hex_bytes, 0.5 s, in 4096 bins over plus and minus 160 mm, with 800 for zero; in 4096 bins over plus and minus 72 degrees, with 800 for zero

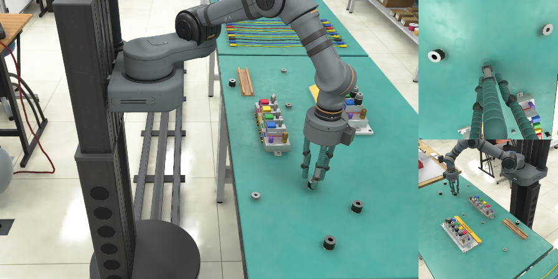R 301 726 849, 0 100 -1, -92 0 -38, 35. Base. Camera 759, 2 58 81, 100 -3 0

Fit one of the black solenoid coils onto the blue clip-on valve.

7FC8018397FF7FD800B94800800800
